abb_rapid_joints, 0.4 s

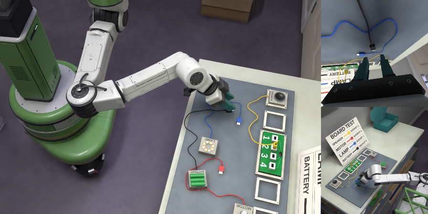R joints 97 88 -84 130 74 -60 29, 791 -253 67, 64 10 -76, -15 99 0, 34. Torso joints 211. Camera 652 -948 1075, -8 54 -84, 99 13 -2
MoveAbsJ [96.7,87.8,-83.8,130.4,74.0,-59.9,29.1], vmax, fine, tool0;
g_MoveTo 33.7;
Set_torso [211.2];

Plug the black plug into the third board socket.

MoveAbsJ [97.1,86.5,-86.4,130.5,71.3,-58.7,29.2], vmax, fine, tool0;
